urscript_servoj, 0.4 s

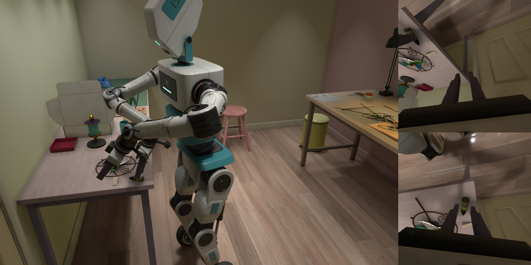R joints 75 -1 -108 108 -121 96 150, 318 9 826, 28 -20 -94, 58 82 0, 36. L joints 105 59 -121 123 65 -35 -136, 489 143 957, 46 -43 -78, 56 82 -12, 25. Torso joints 397. Base. Camera 563 1150 1579, -40 -81 -43, -89 45 -2
servoj([1.3054, -0.0215, -1.8838, 1.8892, -2.1041, 1.6775, 2.6126]) # right
rq_move(184) # right
servoj([1.8343, 1.0237, -2.1071, 2.1483, 1.1379, -0.6181, -2.3652]) # left
rq_move(204) # left
set_torso([0.397])
set_base([0.000, 0.000, 0.0000])

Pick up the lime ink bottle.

servoj([1.2584, -0.0292, -1.9360, 1.8360, -2.1580, 1.6309, 2.6063]) # right
rq_move(190) # right
set_base([0.000, 0.000, -0.0005])
